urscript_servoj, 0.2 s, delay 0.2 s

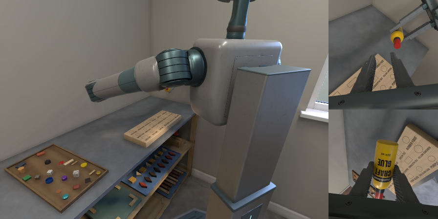R joints 65 29 -56 74 -82 77 74, 719 -81 230, -1 68 -73, -63 -57 -53, 41. L joints 66 34 -74 132 30 -80 88, 609 22 285, 68 -38 -62, -20 -92 35, 34. Torso joints 862. Base. Camera -416 515 614, 82 -41 -40, -44 -90 2
servoj([1.1269, 0.5110, -0.9846, 1.2956, -1.4363, 1.3412, 1.2855]) # right
rq_move(173) # right
servoj([1.1461, 0.5863, -1.2905, 2.2996, 0.5258, -1.3962, 1.5433]) # left
rq_move(187) # left
set_torso([0.862])
set_base([0.000, 0.000, 0.0000])

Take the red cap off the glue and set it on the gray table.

servoj([1.0012, 0.4197, -0.9484, 1.1998, -1.4073, 1.1835, 1.2313]) # right
rq_move(192) # right
servoj([0.9936, 0.6622, -1.3021, 2.1972, 0.3244, -1.1198, 1.5150]) # left
set_base([0.000, 0.000, 0.0002])
